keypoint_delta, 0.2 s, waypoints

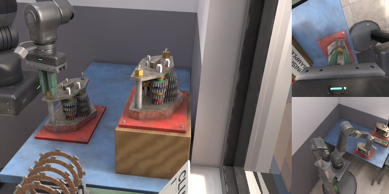R -281 416 890, 0 100 0, -92 0 39, 18. Base. Camera 566, 1 44 90, 100 -3 0

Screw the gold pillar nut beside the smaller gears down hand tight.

R500500500483500491518501506 B500500500
